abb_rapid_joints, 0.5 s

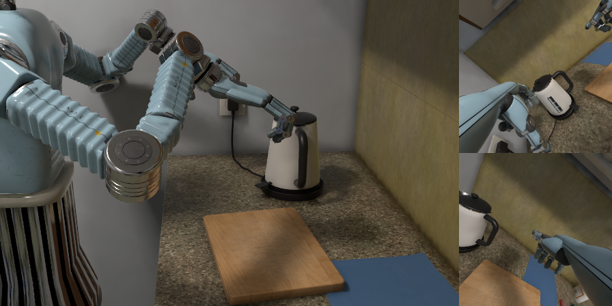R joints 55 39 -36 121 29 -102 60, 539 -77 267, 0 0 -100, 100 0 0, 0, tips 66 133 67, 24 124 113, 5 130 121, -14 121 114, -33 106 97. L joints 17 60 7 136 49 -91 40, 455 273 273, 0 0 -100, -100 0 0, 91, tips 16 -34 127, 26 -141 127, 6 -141 127, -9 -63 71, -21 -61 63. Torso joints 477. Camera 393 -1128 635, 7 93 -36, 100 -8 0
T_ROB_R: MoveAbsJ [54.8,39.3,-35.7,121.4,28.9,-101.8,59.9], vmax, fine, tool0;
T_ROB_R: g_MoveTo 0.0;
T_ROB_R: Set_thumb [66.2,133.5,67.1];
T_ROB_R: Set_index [24.3,123.5,112.6];
T_ROB_R: Set_middle [4.7,129.6,120.6];
T_ROB_R: Set_ring [-14.1,121.4,114.5];
T_ROB_R: Set_little [-33.3,105.7,97.4];
T_ROB_L: MoveAbsJ [17.0,60.1,7.2,136.4,49.2,-90.6,39.6], vmax, fine, tool0;
T_ROB_L: g_MoveTo 90.6;
T_ROB_L: Set_thumb [16.2,-34.2,127.5];
T_ROB_L: Set_index [25.8,-141.1,127.4];
T_ROB_L: Set_middle [6.4,-141.4,127.2];
T_ROB_L: Set_ring [-9.2,-62.8,71.3];
T_ROB_L: Set_little [-20.8,-60.8,62.8];
Set_torso [476.8];

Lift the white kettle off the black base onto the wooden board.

T_ROB_R: MoveAbsJ [55.0,39.0,-36.1,120.8,28.7,-101.6,59.8], vmax, fine, tool0;
T_ROB_R: Set_thumb [65.9,133.8,67.0];
T_ROB_R: Set_index [24.2,123.5,113.2];
T_ROB_R: Set_middle [4.7,129.4,120.6];
T_ROB_R: Set_ring [-14.1,121.4,114.4];
T_ROB_R: Set_little [-33.7,106.0,98.0];
T_ROB_L: MoveAbsJ [16.7,60.2,7.4,136.0,49.2,-90.1,39.2], vmax, fine, tool0;
T_ROB_L: g_MoveTo 57.7;
T_ROB_L: Set_thumb [16.0,-47.4,127.8];
T_ROB_L: Set_index [25.8,-120.4,127.4];
T_ROB_L: Set_middle [6.4,-120.8,127.2];
T_ROB_L: Set_ring [-9.6,-62.7,71.6];
T_ROB_L: Set_little [-20.1,-60.6,62.9];
